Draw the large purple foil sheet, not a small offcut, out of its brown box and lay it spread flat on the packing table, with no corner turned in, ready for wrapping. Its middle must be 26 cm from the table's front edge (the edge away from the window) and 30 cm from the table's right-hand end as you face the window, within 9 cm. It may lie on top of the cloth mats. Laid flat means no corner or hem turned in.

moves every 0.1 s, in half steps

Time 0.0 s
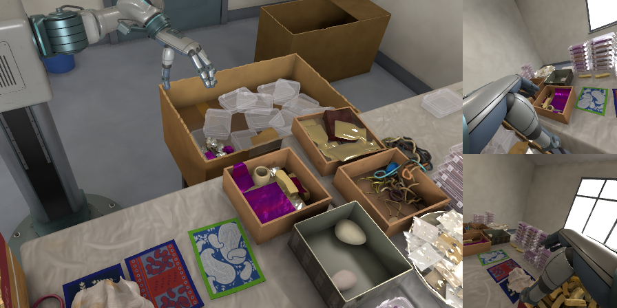C545 R388622352557581512570460441093t515490622i521603619m504605623r487605619l472601598e260603382 L481632439517592464408528526093t515510622i521397619m504395623r487394619l472398598e440635541

Lt500499500i500501500m500501500r500501500l500501500
L509508493502500500500t500488500i500511503m500512500r500512500l500508504
L524518482506498501500i500510503r500512500
L543530468508496503500t500489500m500511500r500511500
L561542454512496503500t500488500i500508502m500512500r500510500l500505502
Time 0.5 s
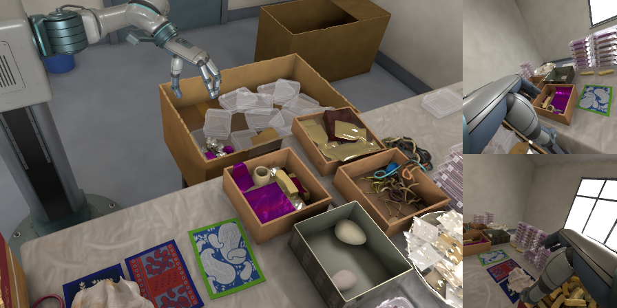C545 R388622352557581512570460441093t515490622i521603619m504605623r487605619l472601598e260603382 L488636435517594469407525526074t515497622i521407622m504408623r488408620l472406602e444633538

L570550447514496503500t500489500i500511501m500512500r500511500l500506502
L574554443514494501500t500491500i500512501m500506500r500510500
L574554445514494501500t500494500i500505500m500505500r500503500l501504502
L572556445516494502500i500503500r500503500l501503501
L572558445516494502500t500501500i500502500l500506502
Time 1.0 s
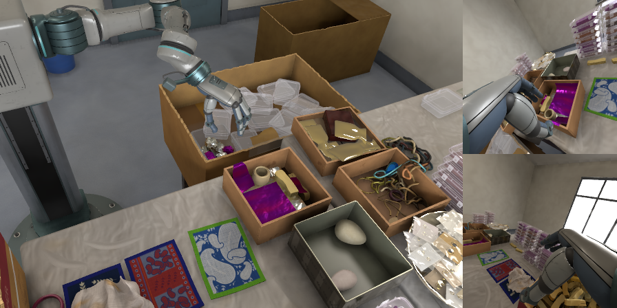C545 R388622352557581512570460441093t515490622i521603619m504605623r487605619l472601598e260603382 L508652420514598484405518525051t515485622i521419623m504419623r488418620l473414605e458627521

L570560447514494501500t501485497i499512499m500507499
L563564452512494501500t500498499i500502500m500502499
L556566457510496501500t501484496i500508499m500504499
L554568461510496501500t499507501i500494500m500497500
L550564465508496501500i500495500
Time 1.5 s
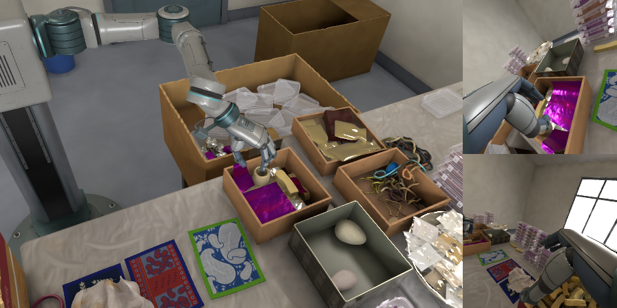C545 R388622352557581512570460441093t515490622i521603619m504605623r487605619l472601598e260603382 L525670408512599496403513522039t515478621i521424623m504422622r488420620l472418606e466627502

L539554470506498501500
L526538478504498500500
L515518489502498500500
L506506497
hold
hold
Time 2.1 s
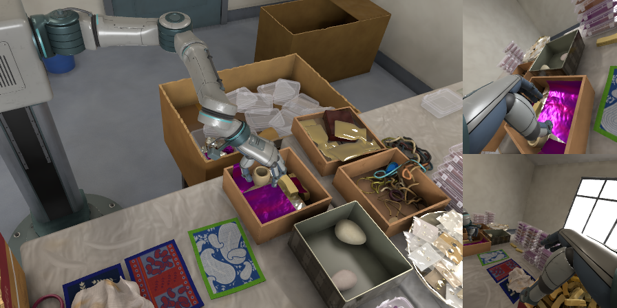C545 R388622352557581512570460441093t515490622i521603619m504605623r487605619l472601598e260603382 L530677404511599499403511521049t515484622i521420623m504421622r488420620l472418606e468628493

L504518500502500504500
L508540501503500510500
L510554501503500512500
L512558501503500510500e500518482
L508556501501500508500e502520482
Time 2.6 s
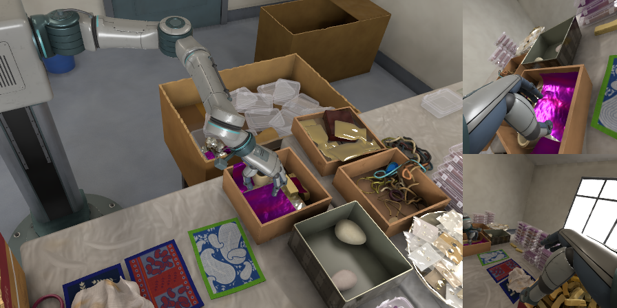C545 R388622352557581512570460441093t515490622i521603619m504605623r487605619l472601598e260603382 L532688405503600502402503521049t515484622i521420623m504421622r488420620l472418606e468630489

L504552500501500506500e499514488
L504538500500500504500e501510488
L502524498500500502500e499510494
L500518500e501504494
L500516502e500502498
